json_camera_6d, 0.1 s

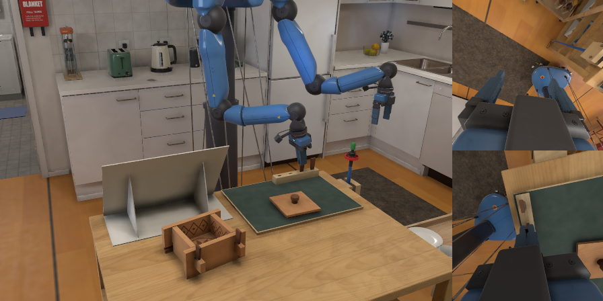R 314 44 1734, 19 87 46, 39 37 -84, 5. L 708 -145 1926, 0 92 39, -74 26 -62, 94. Base. Camera 809, 1 -92 -39
{"right": {"position": [0.314, 0.044, 1.734], "rotation": [0.900, -0.340, 0.271, 0.392, 0.365, -0.844], "gripper": 0.005}, "left": {"position": [0.708, -0.145, 1.926], "rotation": [0.675, 0.290, -0.678, -0.738, 0.263, -0.622], "gripper": 0.094}, "base": [0.000, 0.000, 0.000]}

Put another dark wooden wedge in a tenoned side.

{"right": {"position": [0.314, 0.035, 1.731], "rotation": [0.901, -0.339, 0.272, 0.392, 0.366, -0.844], "gripper": 0.000}, "left": {"position": [0.708, -0.145, 1.926], "rotation": [0.675, 0.290, -0.678, -0.738, 0.263, -0.622], "gripper": 0.094}, "base": [0.000, 0.000, 0.000]}
